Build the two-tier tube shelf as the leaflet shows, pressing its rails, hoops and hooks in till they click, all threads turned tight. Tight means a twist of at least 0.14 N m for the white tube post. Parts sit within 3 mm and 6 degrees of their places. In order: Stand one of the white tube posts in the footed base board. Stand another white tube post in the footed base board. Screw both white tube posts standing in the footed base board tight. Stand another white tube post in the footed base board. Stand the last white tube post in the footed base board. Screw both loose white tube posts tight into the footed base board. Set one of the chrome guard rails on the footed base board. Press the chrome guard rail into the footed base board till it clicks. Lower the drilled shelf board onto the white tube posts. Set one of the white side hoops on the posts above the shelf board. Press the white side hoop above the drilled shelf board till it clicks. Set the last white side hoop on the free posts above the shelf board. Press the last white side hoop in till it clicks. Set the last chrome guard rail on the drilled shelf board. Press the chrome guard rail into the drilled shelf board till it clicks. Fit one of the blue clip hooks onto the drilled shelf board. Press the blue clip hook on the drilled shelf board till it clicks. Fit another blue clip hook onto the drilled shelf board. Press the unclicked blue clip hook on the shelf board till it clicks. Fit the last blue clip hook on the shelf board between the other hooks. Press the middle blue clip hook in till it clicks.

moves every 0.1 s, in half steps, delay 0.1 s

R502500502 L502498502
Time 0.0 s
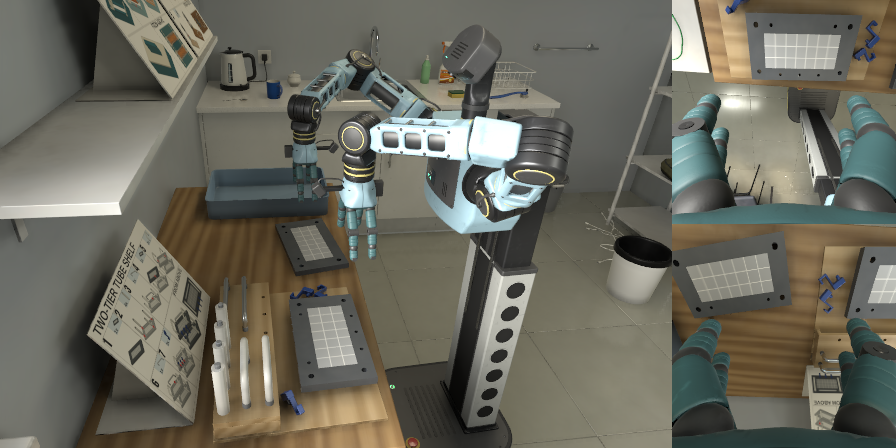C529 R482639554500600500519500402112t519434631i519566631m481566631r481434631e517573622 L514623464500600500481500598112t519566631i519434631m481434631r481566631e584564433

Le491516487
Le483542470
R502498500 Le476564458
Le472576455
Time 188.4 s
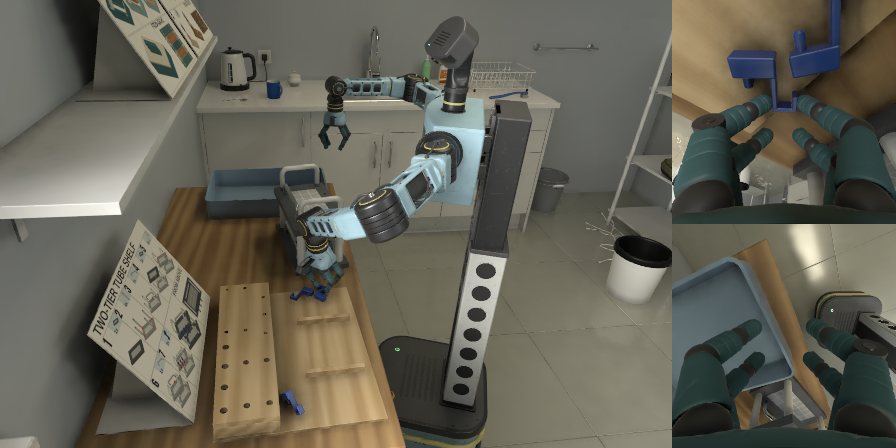C529 R501657691500600500597500476039t518472631i519528631m481527631r481472631e576606708 L498704533516598514422504562020t519518631i519482631m481482631r481516631e527614470

Lm500504500
Lt500497499i500501500m500501500r500499500
Lt500493498i500506498m500504498r500495497
Lt500490497i500511497m500509497r500490496
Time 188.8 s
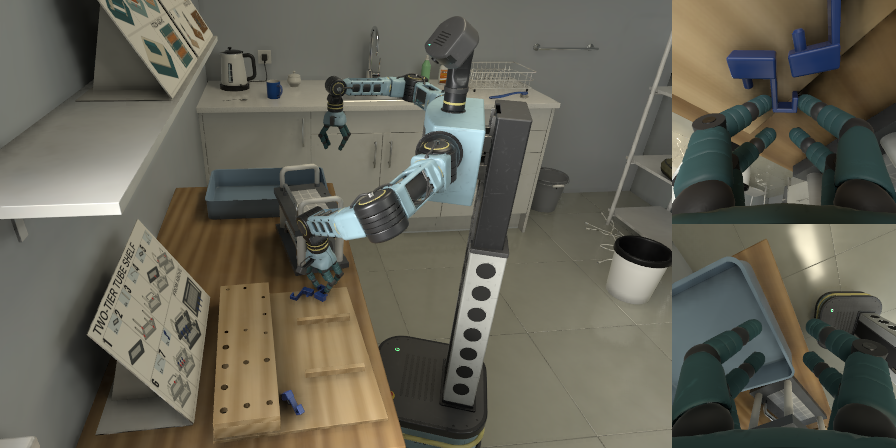C529 R501657691500600500597500476039t518472631i519528631m481527631r481472631e576606708 L498704533516598514422504562020t519518631i519482631m481485631r481512631e527615470

Lt500490497i500514495m500511496r500488495
hold
Lr500496498
hold
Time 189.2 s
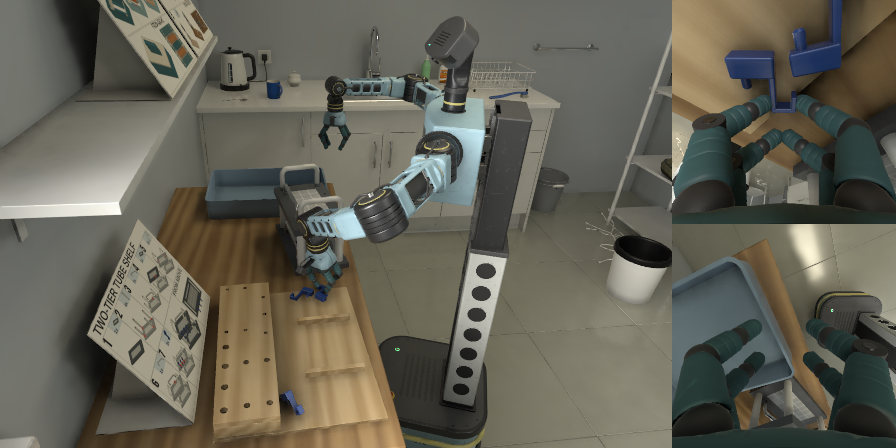C529 R501657691500600500597500476039t518472631i519528631m481527631r481472631e576606708 L498704533516598514422504562018t519517631i519483630m481492628r481505628e527615470

Li500513496
hold
hold
hold
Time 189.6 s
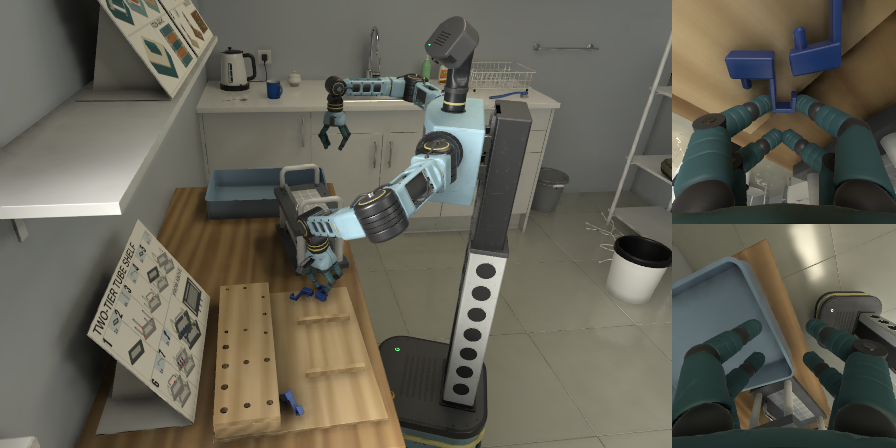C529 R501657691500600500597500476039t518472631i519528631m481527631r481472631e576606708 L498704533516598514422504562018t519517631i519483630m481492628r481505628e527615470

hold
hold
hold
hold
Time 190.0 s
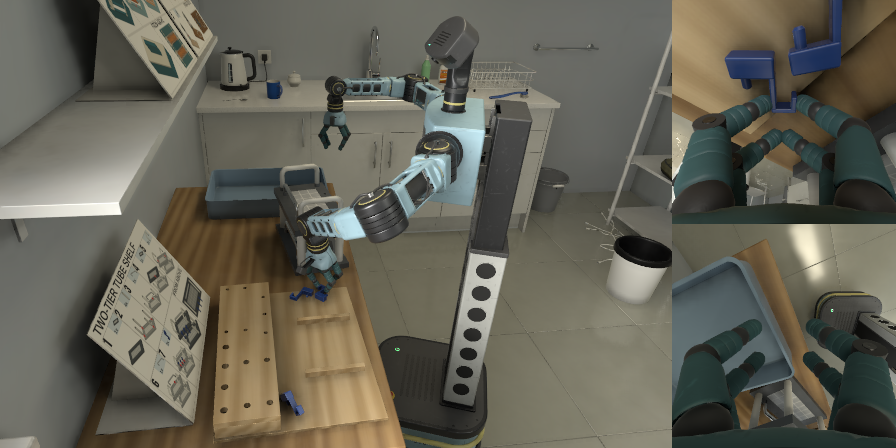C529 R501657691500600500597500476039t518472631i519528631m481527631r481472631e576606708 L498704533516598514422504562018t519517631i519483630m481492628r481505628e527615470

hold
hold
hold
hold
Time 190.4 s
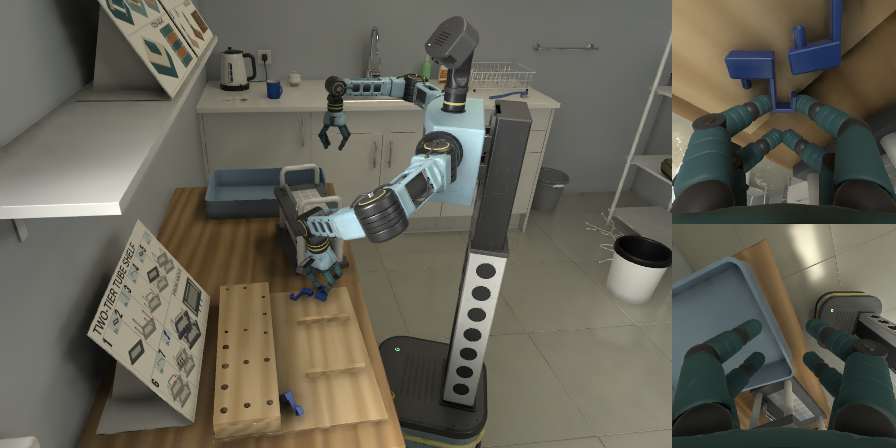C529 R501657691500600500597500476039t518472631i519528631m481527631r481472631e576606708 L498704533516598514422504562018t519517631i519483630m481492628r481505628e527615470

hold
hold
hold
hold
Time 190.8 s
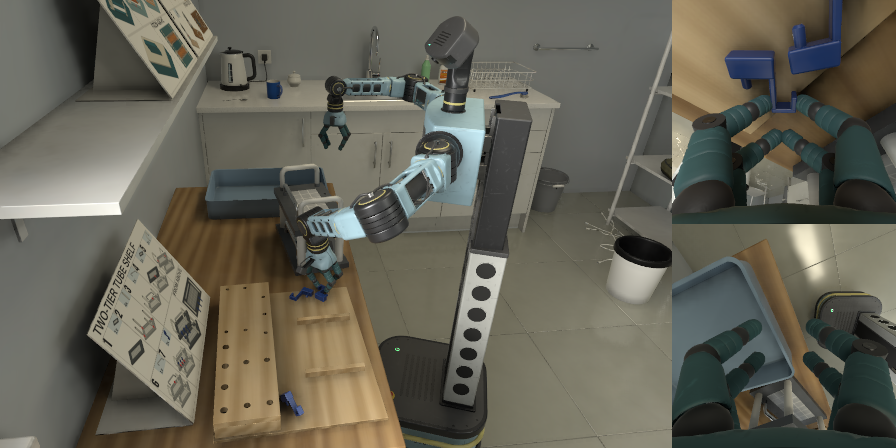C529 R501657691500600500597500476039t518472631i519528631m481527631r481472631e576606708 L498704533516598514422504562018t519517631i519483630m481492628r481505628e527615470

hold
hold
hold
hold
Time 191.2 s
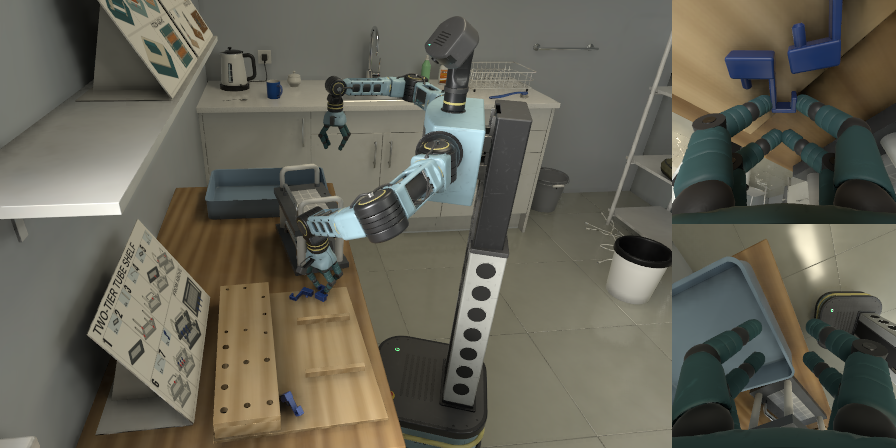C529 R501657691500600500597500476039t518472631i519528631m481527631r481472631e576606708 L498704533516598514422504562018t519517631i519483630m481492628r481505628e527615470

hold
hold
hold
hold
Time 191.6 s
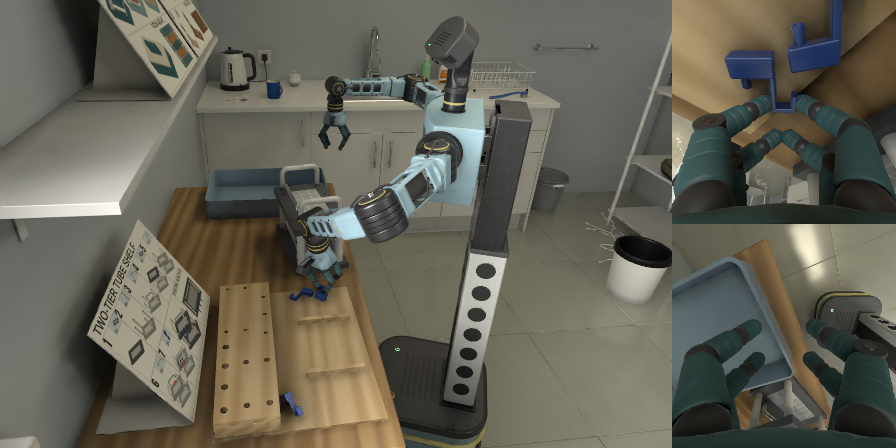C529 R501657691500600500597500476039t518472631i519528631m481527631r481472631e576606708 L498704533516598514422504562018t519517631i519483630m481492628r481505628e527615470

hold
hold
hold
hold
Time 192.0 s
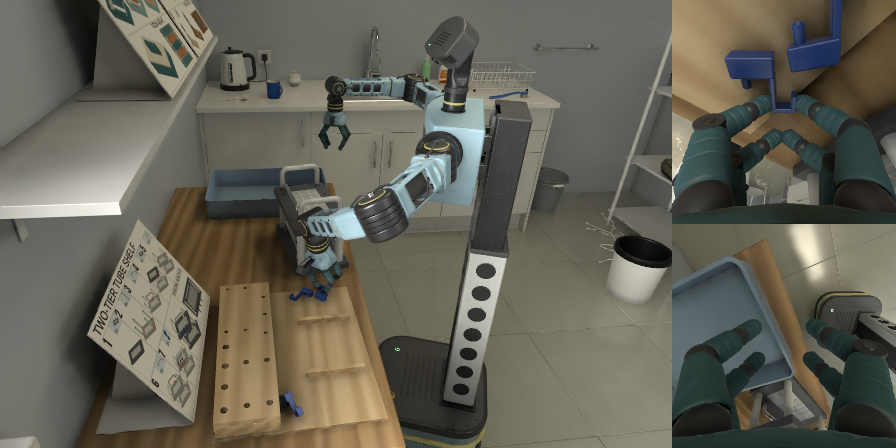C529 R501657691500600500597500476039t518472631i519528631m481527631r481472631e576606708 L498704533516598514422504562018t519517631i519483630m481492628r481505628e527615470

hold
hold
hold
hold
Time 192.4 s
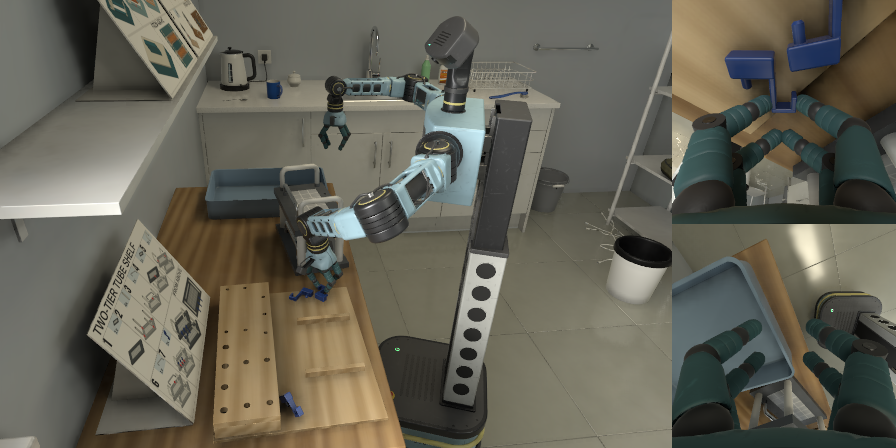C529 R501657691500600500597500476039t518472631i519528631m481527631r481472631e576606708 L498704533516598514422504562018t519517631i519483630m481492628r481505628e527615470

hold
hold
hold
hold
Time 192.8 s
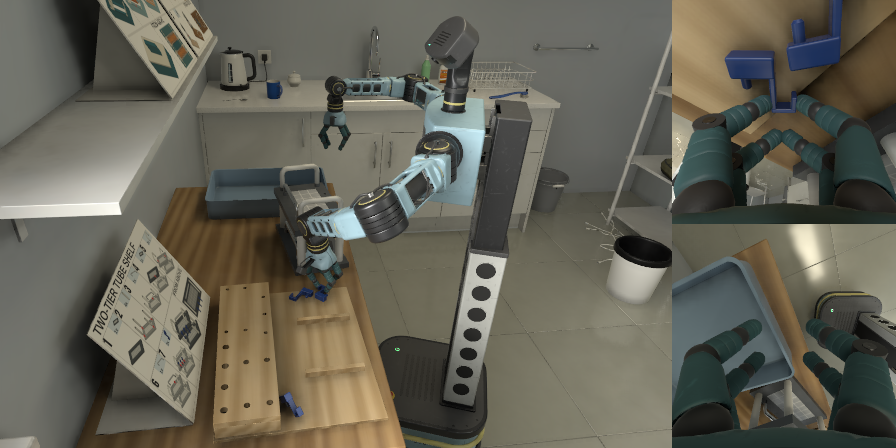C529 R501657691500600500597500476039t518472631i519528631m481527631r481472631e576606708 L498704533516598514422504562018t519517631i519483630m481492628r481505628e527615470

hold
R497490477503488507500t500501500i500499500m500499500r500501500 L500478498
R492480451507472514500t500509498i500488497m500488497r500512497 L502450498
R483466413513452525500t500504500i500495500m500496500r500504500 L500410498t500493498i500513496m500502499r500498499
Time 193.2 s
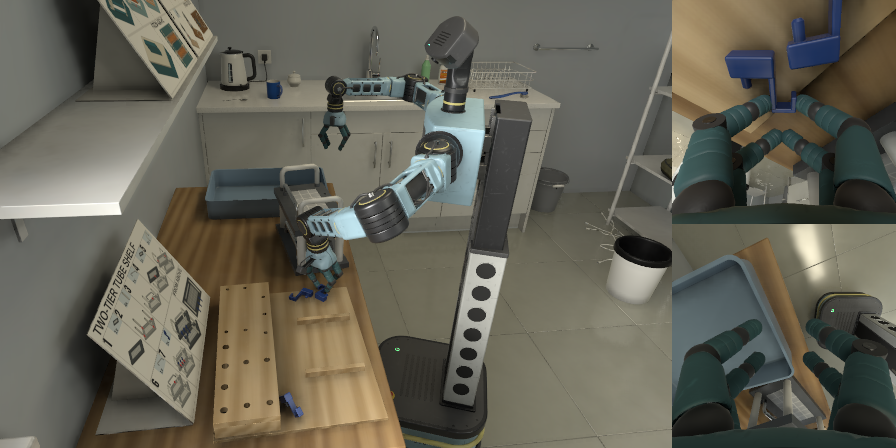C529 R501656689497600501598503481034t518475631i519525631m481525631r481475631e576606708 L497702533516598514422504562018t519517631i519482631m481492628r481505628e528614469

R479456385517436534500t500510497i500486496m500486496r500514496 L504378499t500494498i500511496m500500499r500499500
R473448364518422541500t500499501i500501501m500501501r500499501 L502354498t500493498i500513496m500502499r500498499
R471444355520416543500i500503501m500503501r500497501 L502342498t500492497i500514495m500503498r500497498
R468442350517412544500i500506502m500506502 L502338500m500504498r500496498
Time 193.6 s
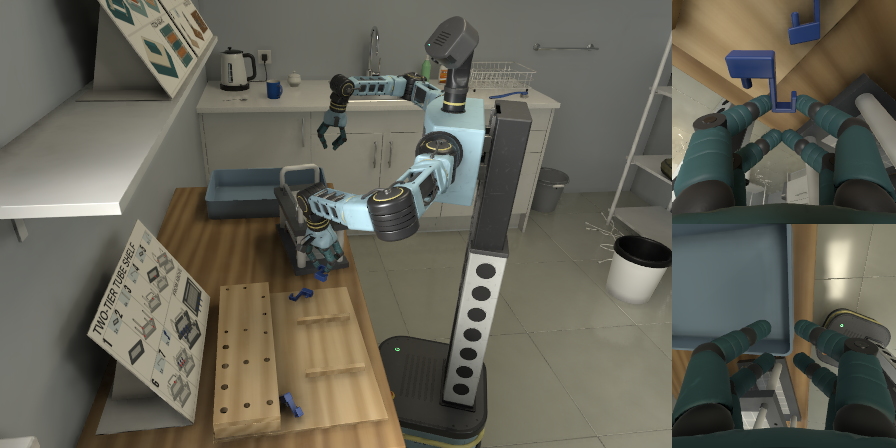C529 R496649669476597506595523522025t518478631i519520630m481520630r481480630e573604707 L498680533515598514422503562018t519517631i519483631m481491628r481505628e534610466

R468442350515412546500r500497501e461480484 L502336500t500491497
R468442350504412548500 L502336502498502500500
R468442350496412548500 L500338508498510502500
R467442352486412548500 L494356529494536509500e448458532
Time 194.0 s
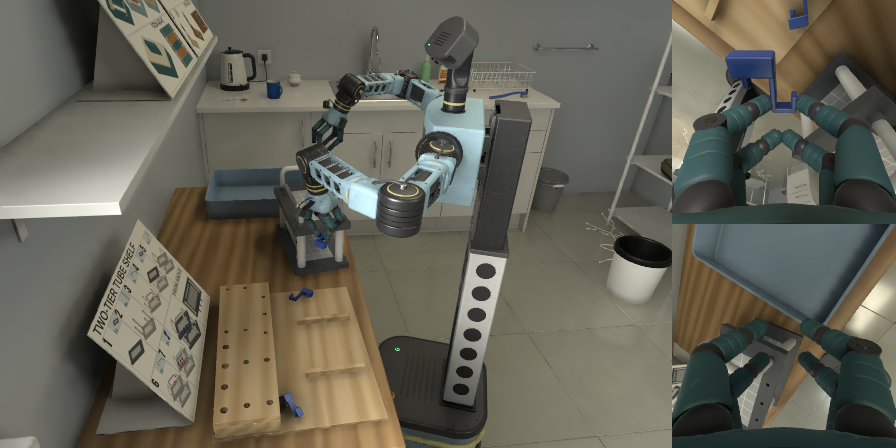C529 R490639644451587493565541564030t518477631i519523631m481523631r481477631e567602704 L497654533515598514422503563018t519517631i519483631m481492628r481505627e535606465

R467444356482412547500 L485382554488566518500e422448551
R467446364480416547500 L476422579482596527500e403440574
R469452375481422543500 L470456594479614532500e403446584
R476460399484436536500 L469484602478624536500e412452590
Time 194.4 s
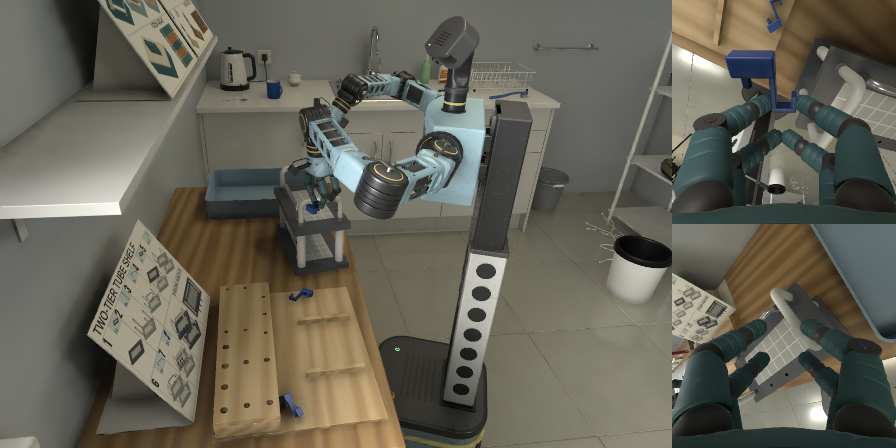C529 R484631623442573464523557579030t518477631i519523631m481523631r481477631e563603703 L494639541508600503450502586018t519517631i519483631m481492628r481505627e526600471

R483468425488452526500 L469498602480626539500
R491480457490472516500 L469504602486628540500
L469504602493628542500
R499496494 L469506600504630540500
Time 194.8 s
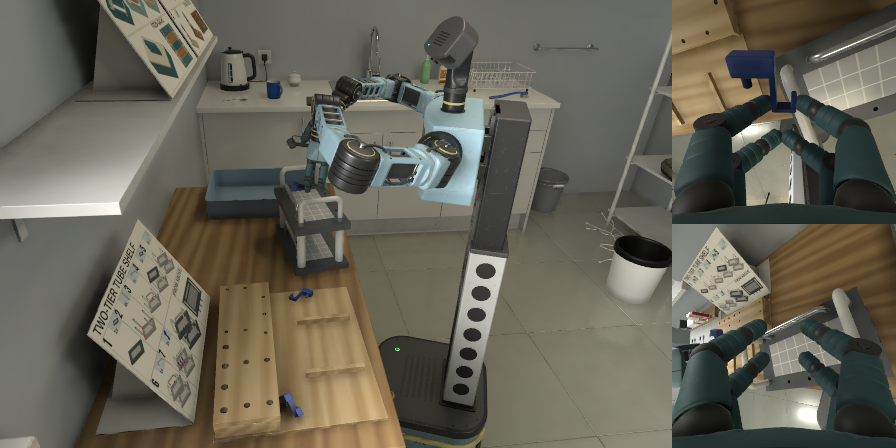C529 R481626610445562445493563577030t518477631i519523631m481523631r481477631e558605700 L487639560482598495526510596018t519517631i519483631m481492628r481505627e511593488

L468506597516630540500
L464506595525630536500e503530486
L462506592532628535500e509536477
L462506592534628532500e509536477
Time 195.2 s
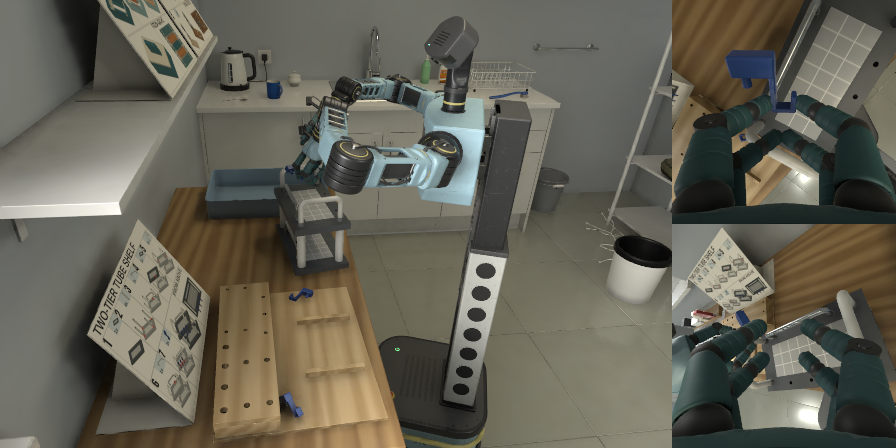C529 R481626610445562444493564577030t518477631i519523631m481523631r481477631e558606700 L481640576469592524582513556018t519517631i519483631m481492628r481505627e510597488

L463506590534624532500e500544492
L466504577531606527500e493542503
L471502559526582522500e490534508
L482502535518550514500
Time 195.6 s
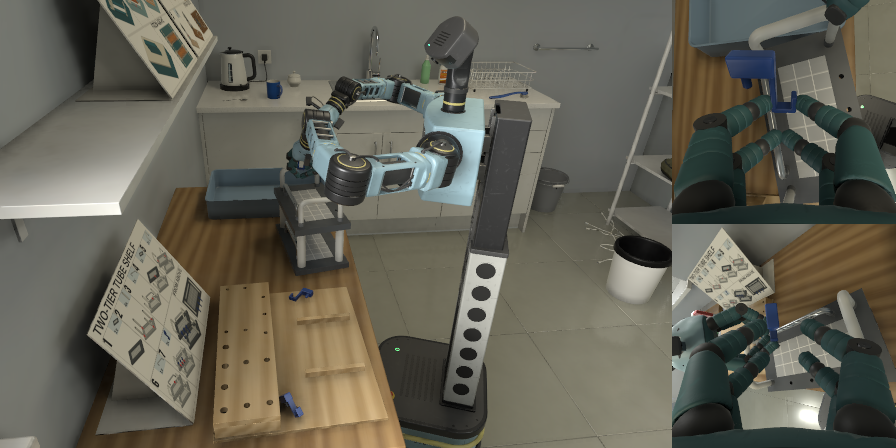C529 R481626610445562444493564577030t518477631i519523631m481523631r481477631e558606700 L476641589480583553598520506018t519517631i519483631m481492628r481505627e510602487

L492500517511526508500
Lt500493498i500512496m500502500r500499500
Lt500496499i500508497m500498501r500503501
L502498500t500497499m500497501r500504501
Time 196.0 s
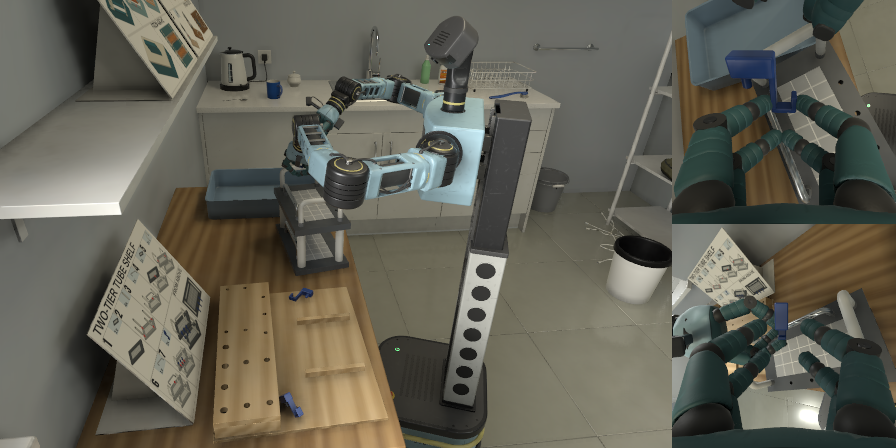C529 R481626610445562444493564577030t518477631i519523631m481523631r481477631e558606700 L475641592485579560596525491018t519517631i519483631m481491628r481505628e509604488

Li500507498r500503501
hold
Lt500495499
R502500498 L504498503
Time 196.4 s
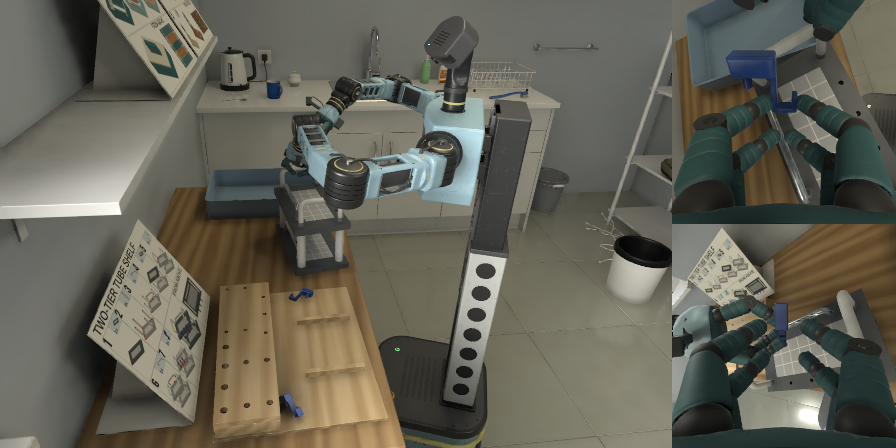C529 R481626610445562444493564577030t518477631i519523631m481523631r481477631e558606700 L474641593485578560596525491019t519518631i519483631m481489629r481508629e509604488

hold
hold
L502500500
R502498498
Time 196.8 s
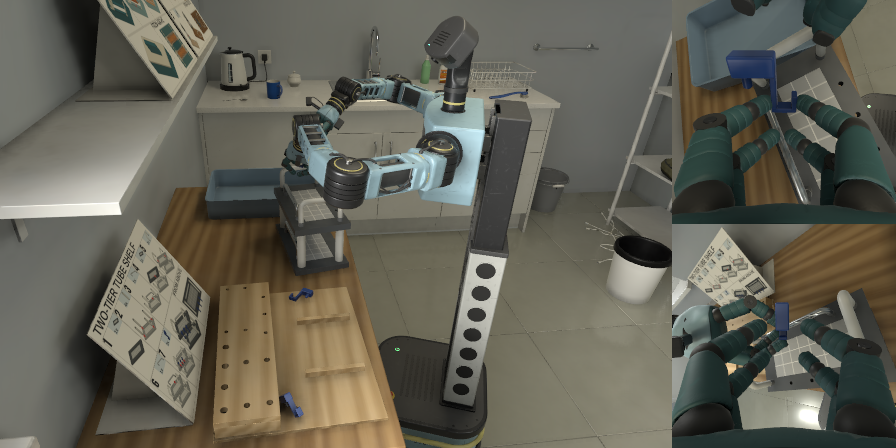C529 R481626610445562444493564577030t518477631i519523631m481523631r481477631e558606700 L475641593485578560596525491019t519518632i519482631m481489629r481508629e509604488

hold
hold
R494510489502500502500
R484522478
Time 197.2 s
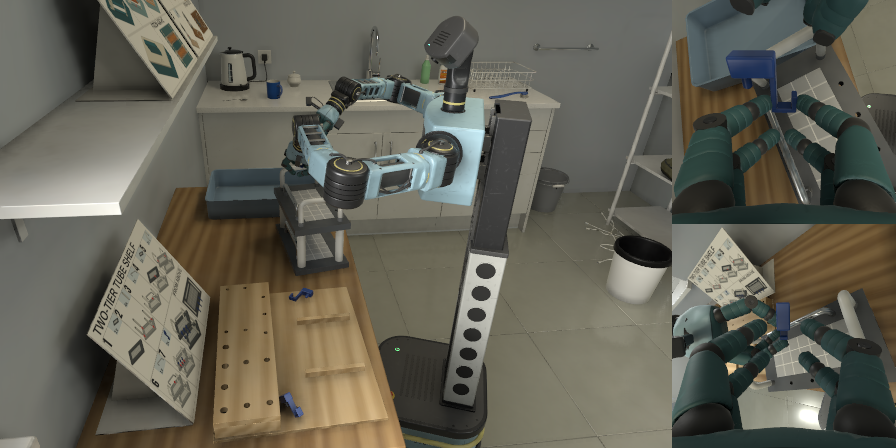C529 R481626610445562444493563577030t518477631i519523631m481523631r481477631e558606700 L475641593485578560596525491019t519518632i519482631m481489629r481508629e509604488

R477530471
R477528473t500506500i500495500m500495500r500505500
R480524477
R484520480t500506500m500495500
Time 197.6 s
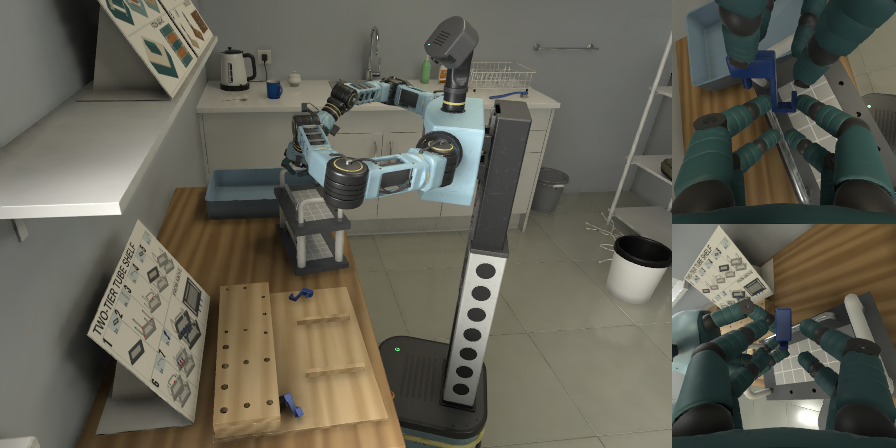C529 R477631606444562444492563577025t518480631i519521631m481521631r481479631e554607697 L474641593485578560596525491019t519518632i519482631m481489629r481508629e509604488

R491514486t500506500i500495500m500495500r500505500
Rt500506500m500495500
Rt500506500i500495500m500495500r500505500
Rt500501500i500501500m500495500r500505500
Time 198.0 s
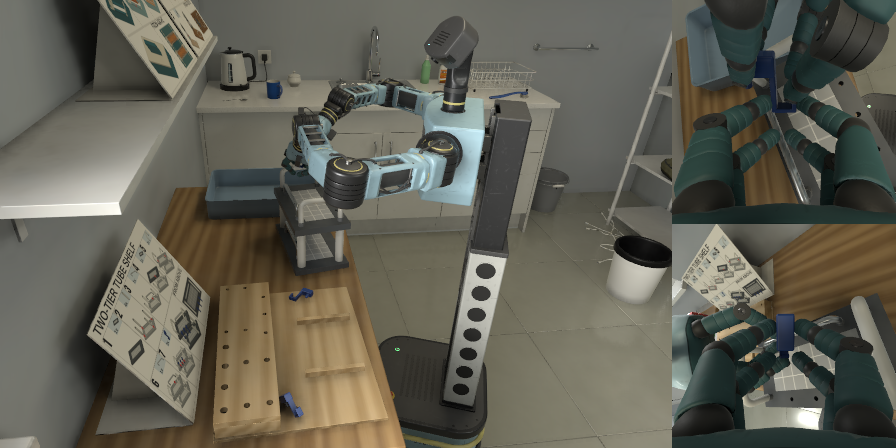C529 R475633603444562444492563577013t518487632i519517631m481514631r481485631e551608695 L474641593485578560596525491019t519518632i519482631m481489629r481508629e509604488

Rm500496500r500505500
Rt500504498i500495498m500498499r500502499
Rt500508497i500489497m500494497r500506497
Rt500510496i500485495m500490495r500509495
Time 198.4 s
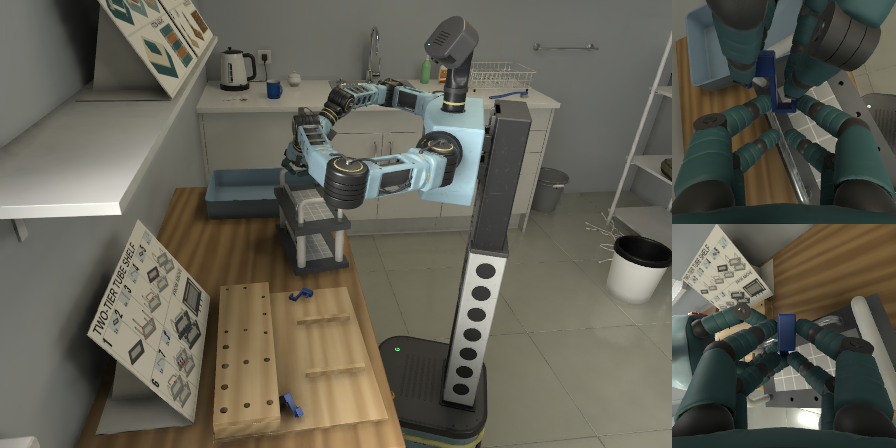C529 R475633603444562444492563577012t518488631i519516631m481510630r481490630e551608695 L474641593485578560596525491019t519518632i519482631m481489629r481508629e509604488

Rt500510496i500485495r500509496
hold
Rr500505498
hold
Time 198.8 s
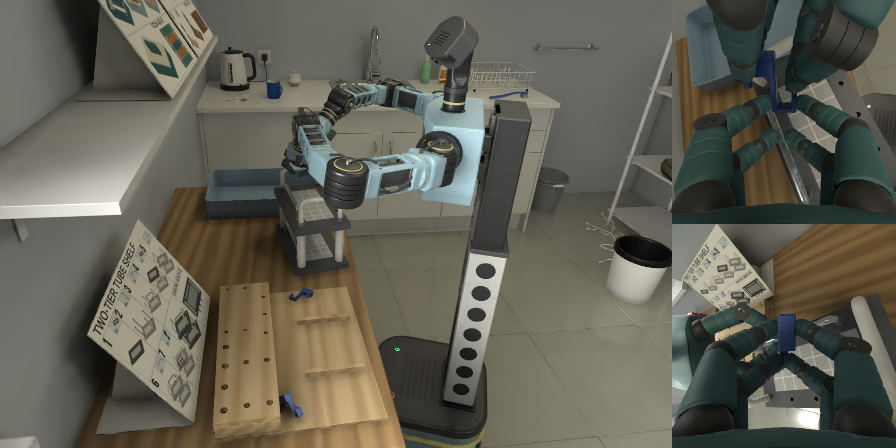C529 R475633603444562444492563577011t518489631i519516631m481506628r481494628e551608695 L474641593485578560596525491019t519518632i519482631m481489629r481508629e509604488

hold
Lt500498499i500504499
Lt500501500i500501500
Lt500502500i500498500m500498500r500502500
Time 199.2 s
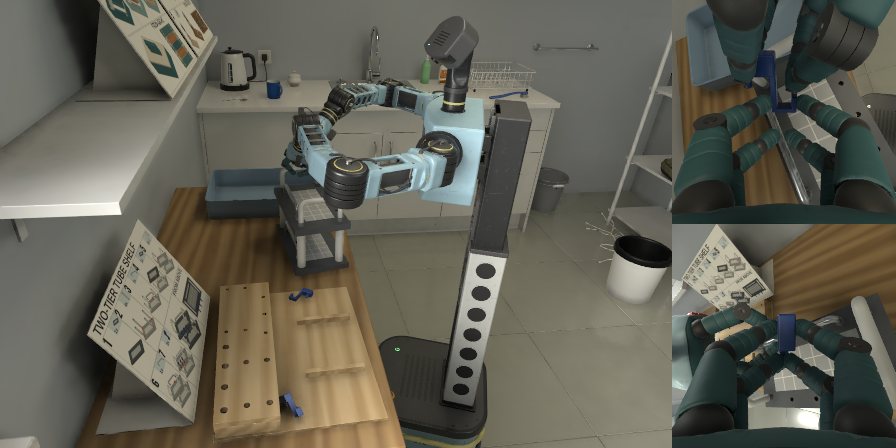C529 R475633603444562444492563577011t518489631i519516631m481506628r481493628e551608695 L474641593485578560596525491020t519518632i519482631m481489629r481508629e509604488

Lt500504500i500496500m500495500r500505500
Lt500507500i500492500m500491501r500512501
Lt500505500i500494500m500491502r500513502
Li500497500m500492502
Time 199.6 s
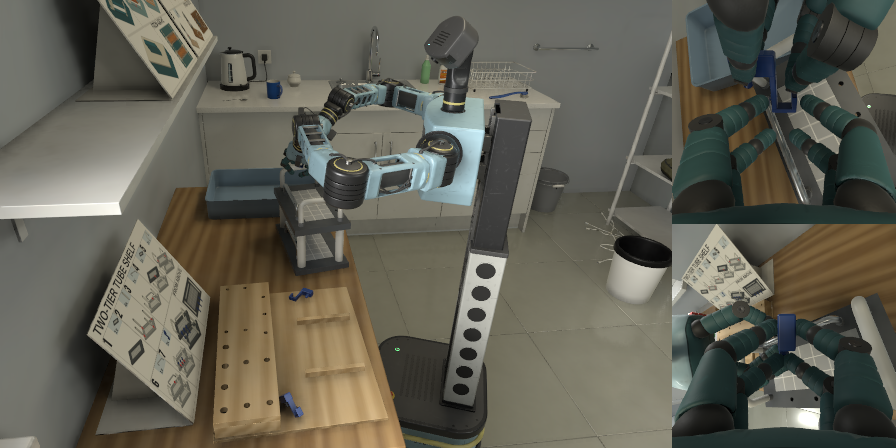C529 R475633603444562444492563577011t518489631i519516631m481506628r481493628e551608695 L474641593485578560596525491033t519525632i519476631m481481630r481518630e509604488

Lr500506501
L506488493
L508472479m500498500r500502500
R502498500 L512454462498484498500
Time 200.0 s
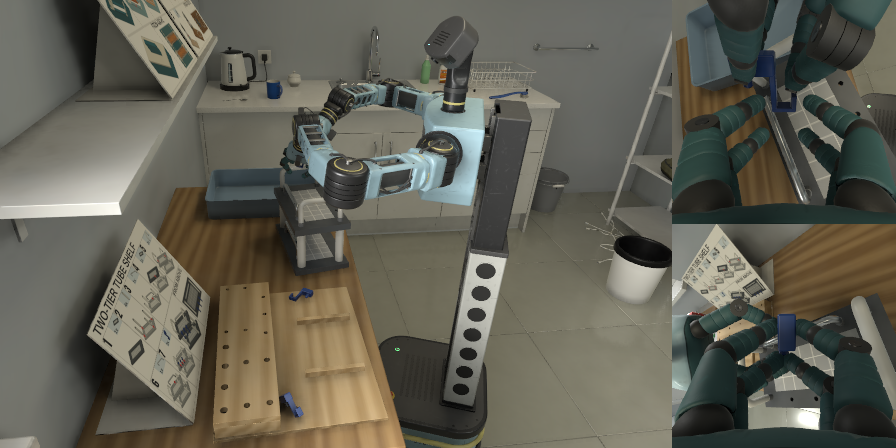C529 R475633603444562444492563577011t518489631i519516631m481506628r481493628e551608695 L475639592485578560596525491034t519525632i519475631m481477631r481523631e509604487

L518446444494456491500r500501500
R512506502510498500500 L521452439489424483500
R531518507523492497500 L522468445486396479500
R556538514546482493500 L518484453483380476500
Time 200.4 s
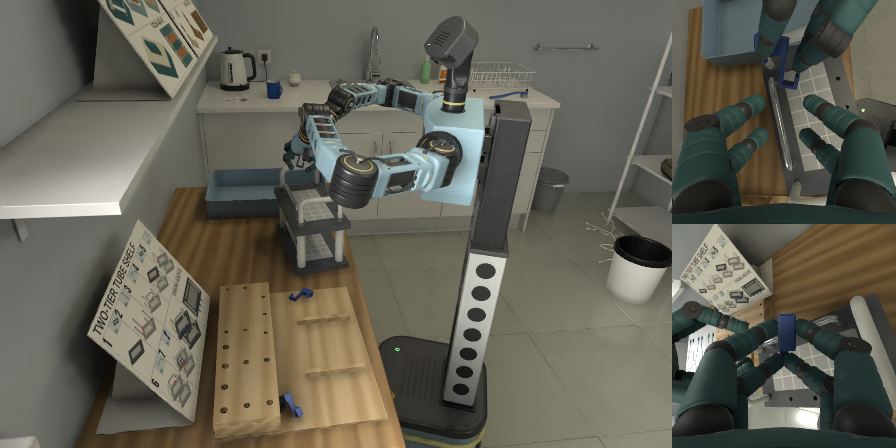C529 R477634604445564446492560580011t518489631i519516631m481506628r481493628e551607695 L477632582473582550596518523034t519525632i519475631m481476631r481524631e513600483

R585558522568472488500 L517492459483370474500e476448548
R603572527585464483500e480452477 L514494460483368474500e469448561
R615580528593462483500 L515496458485366474500e469450569
R603582525585466483500 L513496458489366473500e472460566
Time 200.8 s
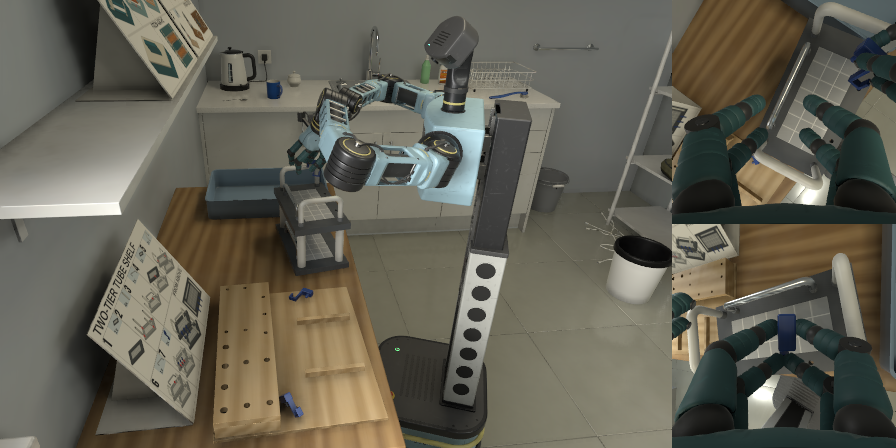C529 R491645608458585469479524595011t518489631i519516631m481506628r481493628e549601693 L479631575462591517559510580034t519525632i519475631m481476631r481524631e509592491

R580584519566474487500 L513496456495366473500e481466553
R551580513543484491500 L511496455503366474500
R527572506 L511496455511368476500
R514554503509496498500 L511496455519368479500
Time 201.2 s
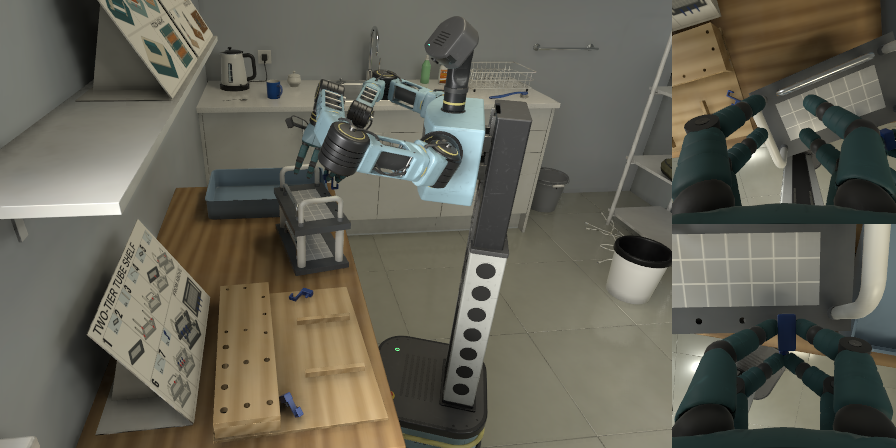C529 R502659611465593492469497595011t518489631i519516631m481506628r481493628e544600688 L481631567474596492490505599034t519525632i519475631m481476631r481524631e507588497

L514498454523368480500
L514498452524370481500
L514498452524370481500e523510456
L511496457524382484500
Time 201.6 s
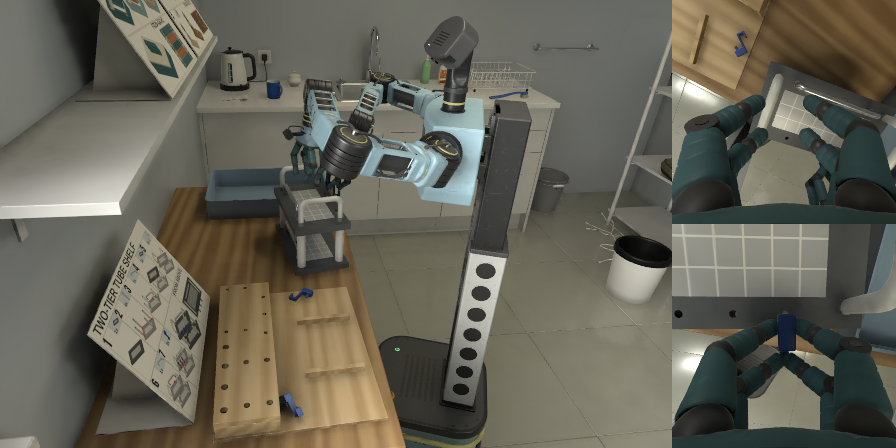C529 R502662611466594492468496595011t518489631i519516631m481506628r481493628e543601688 L483631561489599492432499573034t519525632i519475631m481476631r481524631e509589493

L509498465519402488500
L507498477512432490500
L505500487506462493500
L503498495503484496500
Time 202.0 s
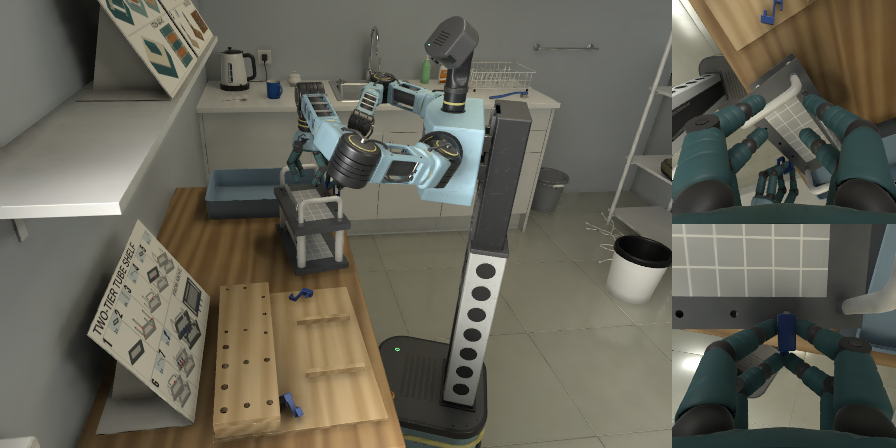C529 R502662611466594492468496595011t518489631i519516631m481506628r481493628e543601688 L484631555500600500403500526034t519525632i519475631m481476631r481524631e513591486

hold
R502500500
hold
R500500500502500500500
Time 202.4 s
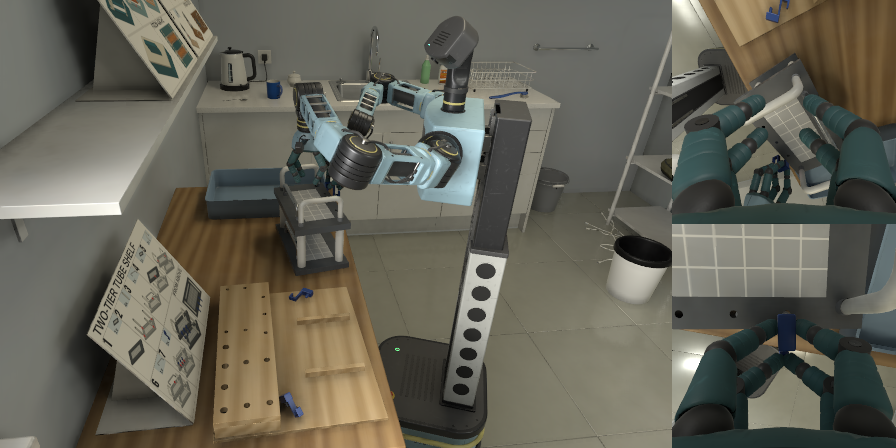C529 R502663611466594492468496595011t518489631i519516631m481506628r481493628e543601688 L484631555500600500403500524034t519525632i519475631m481476631r481524631e513591485

R494506499502502500500t500508497i500485494
R488512500504504499500
R488516500
R492516498
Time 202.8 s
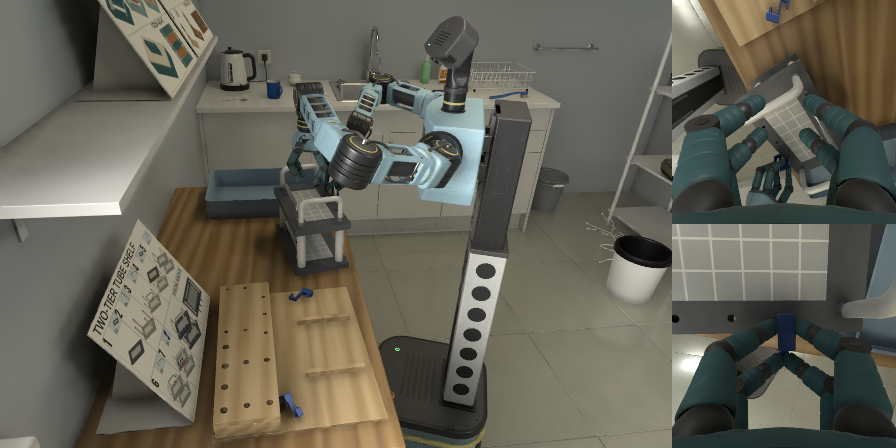C529 R501664611466594494469494595011t518489631i519516631m481506628r481493628e542602687 L484631555500600500403500524034t519525632i519475631m481476631r481524631e513591485

R496514499
R500512500
hold
hold
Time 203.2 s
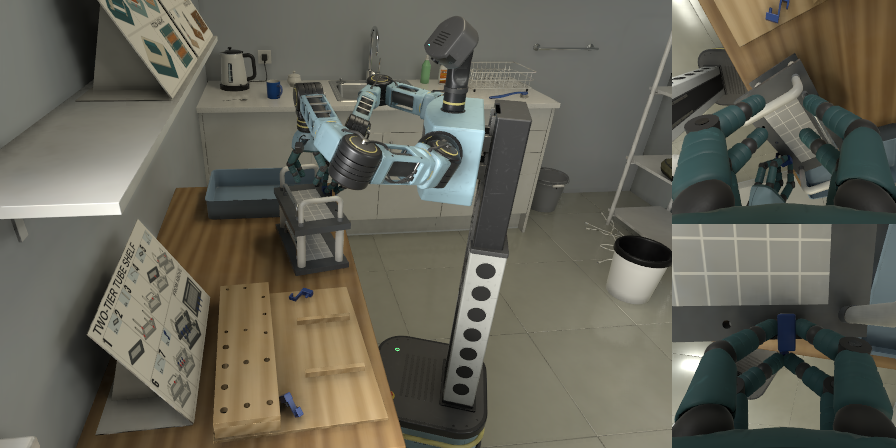C529 R500666611466594495469494595011t518489631i519516631m481506628r481493628e541603685 L484631555500600500403500524034t519525632i519475631m481476631r481524631e513591485

hold
hold
R504504501
R504506501500500502500
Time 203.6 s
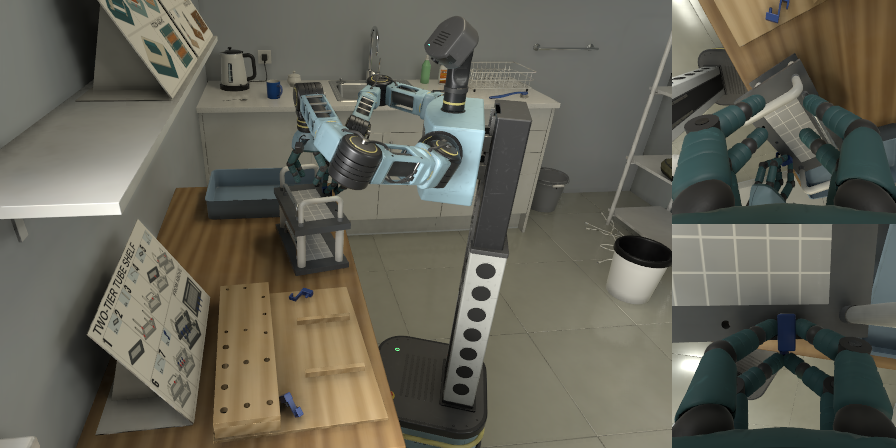C529 R500667611466594495469494595011t518489631i519516631m481506628r481493628e541603685 L484631555500600500403500524034t519525632i519475631m481476631r481524631e513591485

R504510501
R504510501t500506498i500489496m500496499r500504499
R502506500498500502500t500502500i500496499m500499500r500501500
R502504500t500499500i500501500m500501500r500499500
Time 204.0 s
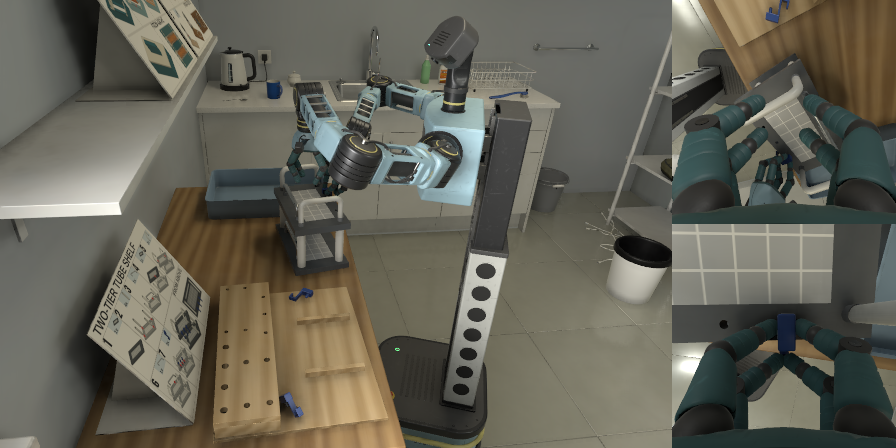C529 R500668611465594495469494595012t519489631i519516631m481506629r481493629e541604686 L484631555500600500403500524034t519525632i519475631m481476631r481524631e513591485

Rt500496500i500503500m500503500r500497500
Rt500494500i500504500m500505500r500495500 L502500502
Rt500489500i500507499m500510501r500491501
Rt500488501i500504500m500510502r500490502
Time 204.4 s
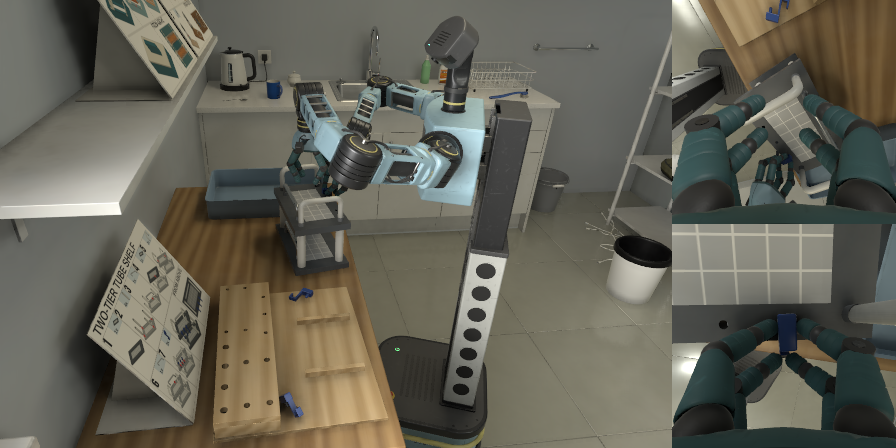C529 R500668611465593494470495595020t519485630i519521631m481512629r481488629e542604686 L484631555500600500403500524034t519525632i519475631m481476631r481524631e513591486

Rt500489501i500500499m500508502r500492502
R504498501t500491501i500498500m500505501r500495501
R506480501502498500500t500493501m500503501r500497501
R506456499502492498500t500500501i500495500m500496500r500504500
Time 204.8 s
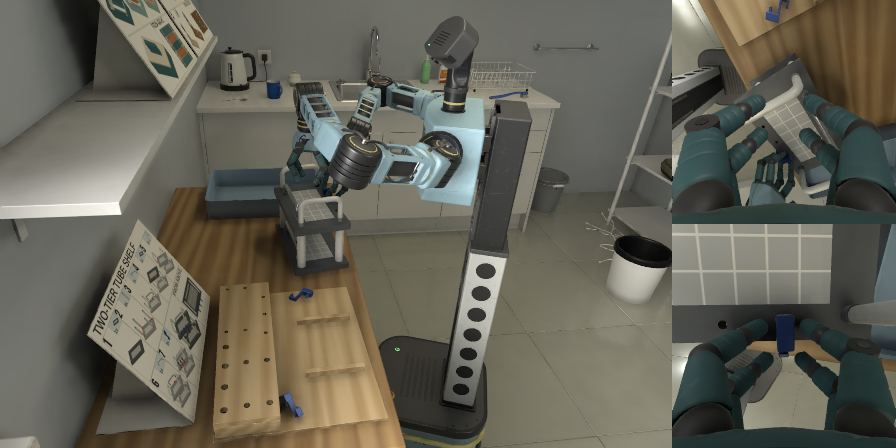C529 R500668611465593494469495595031t519475631i519522631m481519631r481480631e542604686 L484631555500600500403500524034t519525632i519475631m481476631r481524631e513591486

R503436496505470497500m500496500r500504500
R501430494508440493500t500505500i500495500m500496500r500504500
R495450493510408490500t500505500i500495500m500496500r500504500
R488474489513386488500t500505500i500495500m500496500r500504500
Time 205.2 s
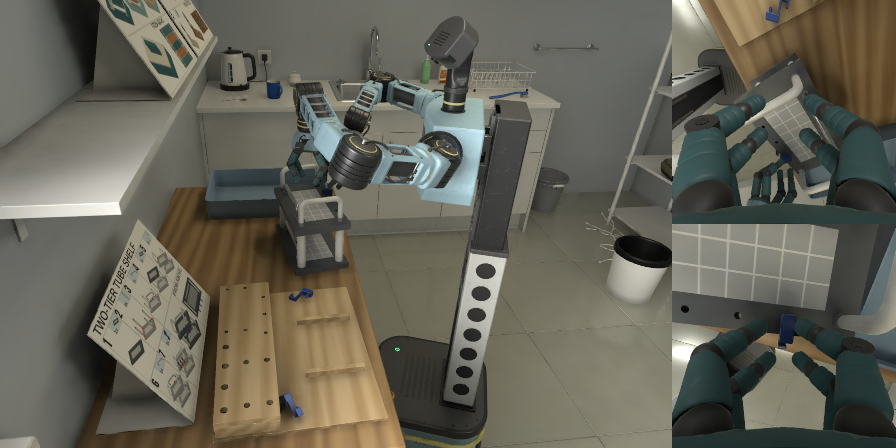C529 R500658610470595489445492583021t519479631i519516631m481515631r481485631e544600687 L485631555500600500403500524034t519525632i519475631m481476631r481524631e513591486

R484496487513374486500t500505500i500495500m500496500r500504500
R481506484513368486500t500505500i500495500m500496500r500504500
R483508484513368488500t500505500i500495500m500496500r500504500
R485508485513372488500t500505500i500495500m500496500r500504500
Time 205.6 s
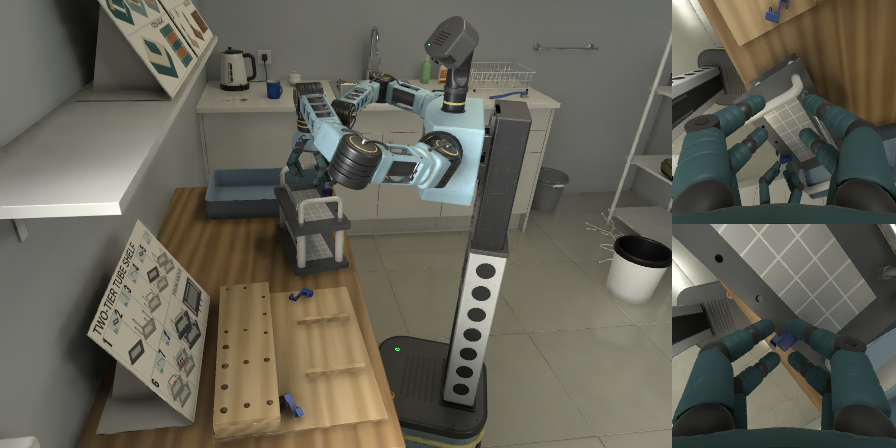C529 R497658607489598481404494526009t519486631i519510631m481510631r481489631e541602684 L484631555500600500403500524034t519525632i519475631m481476631r481524631e513591486

R486506487510390490500t500505500i500495500m500496500r500504500
R490506488508414491500t500505500i500495500m500496500r500504500
R495504493505446495500t500505500m500496500r500504500e481502472
Rt500505500
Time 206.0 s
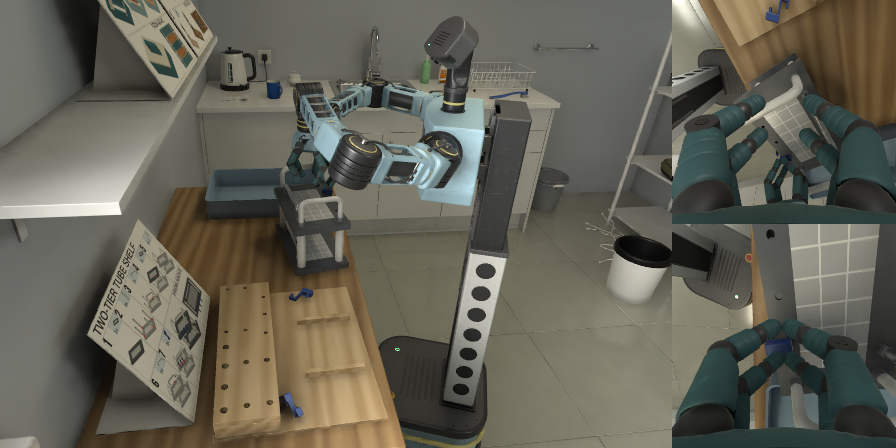C529 R496659605504599484403500476000t519491631i519506631m481507631r481493631e536603679 L484631555500600500403500524034t519525632i519475631m481476631r481524631e513591486

Rt500503499i500496499m500496499r500504499
Rt500504498i500493497m500493497r500506497
Rt500504498r500507497
hold
